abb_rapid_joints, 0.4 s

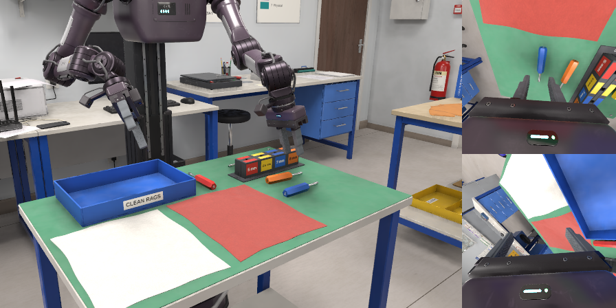R joints -23 22 15 122 -35 -48 -18, 479 -319 1000, 70 0 -71, -62 50 -61, 110. L joints 40 -5 -30 51 -7 -87 -55, 632 68 929, 15 21 -97, -99 -1 -16, 38. Torso joints 875. Base. Camera 1391 -730 1264, -76 58 -31, 61 79 1
T_ROB_R: MoveAbsJ [-22.6,21.9,15.5,121.5,-35.4,-48.5,-17.8], vmax, fine, tool0;
T_ROB_R: g_MoveTo 110.0;
T_ROB_L: MoveAbsJ [40.3,-5.1,-29.9,51.1,-7.3,-86.5,-54.5], vmax, fine, tool0;
T_ROB_L: g_MoveTo 38.1;
Set_torso [875.5];
Set_base [0.0,0.0,0.0];

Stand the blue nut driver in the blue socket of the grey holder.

T_ROB_R: MoveAbsJ [-22.1,21.9,16.2,122.2,-37.3,-49.1,-16.6], vmax, fine, tool0;
T_ROB_L: MoveAbsJ [40.2,-4.9,-29.5,52.4,-8.1,-87.5,-54.1], vmax, fine, tool0;
Set_torso [833.4];
Set_base [-0.1,0.0,0.0];
